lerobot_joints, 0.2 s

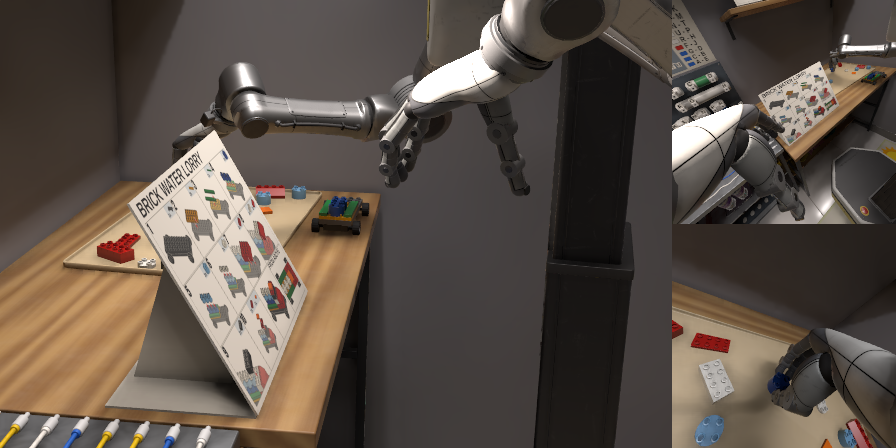R joints 17 22 -34 97 -5 -77 62, 631 -232 86, 1 0 -100, 93 -36 1, 23, tips 15 31 134, 26 70 135, 7 70 135, -11 47 60. L joints -57 19 83 136 117 -103 -27, 30 499 346, -7 -33 -94, -98 19 0, 104, tips 9 10 133, 25 -112 135, 6 -113 135, -11 -113 131. Torso joints 873. Base. Camera -87 1430 578, 24 -92 -30, -97 -26 2
{"right_j1.pos": 16.6, "right_j2.pos": 22.5, "right_j3.pos": -33.6, "right_j4.pos": 96.7, "right_j5.pos": -5.0, "right_j6.pos": -77.1, "right_j7.pos": 61.9, "right_grip.pos": 22, "right_thumb_x.pos": 15.4, "right_thumb_y.pos": 30.9, "right_thumb_z.pos": 133.7, "right_index_x.pos": 25.8, "right_index_y.pos": 69.7, "right_index_z.pos": 135.4, "right_middle_x.pos": 6.6, "right_middle_y.pos": 70.2, "right_middle_z.pos": 135.0, "right_ring_x.pos": -10.7, "right_ring_y.pos": 47.0, "right_ring_z.pos": 60.3, "left_j1.pos": -56.6, "left_j2.pos": 19.5, "left_j3.pos": 83.4, "left_j4.pos": 135.6, "left_j5.pos": 117.4, "left_j6.pos": -103.5, "left_j7.pos": -27.0, "left_grip.pos": 100, "left_thumb_x.pos": 8.8, "left_thumb_y.pos": 9.9, "left_thumb_z.pos": 133.1, "left_index_x.pos": 24.9, "left_index_y.pos": -112.5, "left_index_z.pos": 134.8, "left_middle_x.pos": 6.5, "left_middle_y.pos": -112.6, "left_middle_z.pos": 135.3, "left_ring_x.pos": -11.4, "left_ring_y.pos": -113.2, "left_ring_z.pos": 131.3, "t1.pos": 873.5, "forward.pos": 0.0, "left.pos": 0.0, "turn_left.pos": 0.0}

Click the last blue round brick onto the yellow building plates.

{"right_j1.pos": 9.1, "right_j2.pos": 27.8, "right_j3.pos": -32.7, "right_j4.pos": 106.9, "right_j5.pos": -3.4, "right_j6.pos": -77.0, "right_j7.pos": 58.9, "right_grip.pos": 7, "right_thumb_x.pos": 18.8, "right_thumb_y.pos": 66.1, "right_thumb_z.pos": 118.8, "right_index_x.pos": 22.8, "right_index_y.pos": 50.6, "right_index_z.pos": 128.4, "right_middle_x.pos": 5.9, "right_middle_y.pos": 53.7, "right_middle_z.pos": 127.8, "right_ring_x.pos": -10.7, "right_ring_y.pos": 47.0, "right_ring_z.pos": 60.3, "left_j1.pos": -56.5, "left_j2.pos": 19.5, "left_j3.pos": 83.4, "left_j4.pos": 135.6, "left_j5.pos": 117.3, "left_j6.pos": -103.5, "left_j7.pos": -27.0, "left_grip.pos": 100, "left_thumb_x.pos": 8.8, "left_thumb_y.pos": 9.9, "left_thumb_z.pos": 133.1, "left_index_x.pos": 24.9, "left_index_y.pos": -112.5, "left_index_z.pos": 134.8, "left_middle_x.pos": 6.5, "left_middle_y.pos": -112.6, "left_middle_z.pos": 135.3, "left_ring_x.pos": -11.4, "left_ring_y.pos": -113.2, "left_ring_z.pos": 131.3, "t1.pos": 873.5, "forward.pos": 0.1, "left.pos": 0.1, "turn_left.pos": 0.0}
